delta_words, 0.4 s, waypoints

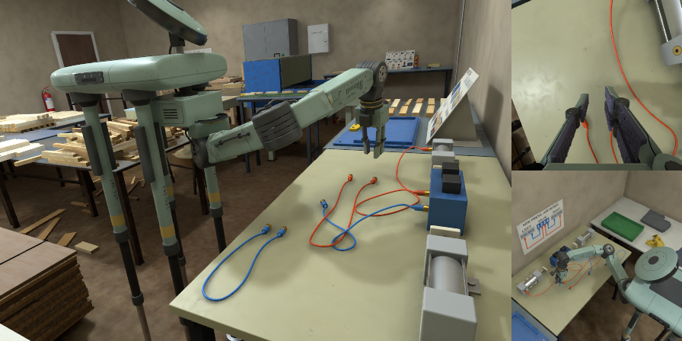R 347 315 1008, 12 97 20, 69 6 -72, 27. Base. Camera 1255, -3 33 94, 100 9 0

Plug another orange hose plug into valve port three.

R left 81 down 39 near 32 tipnear 11 ccw 28 tipleft 3 B500500500
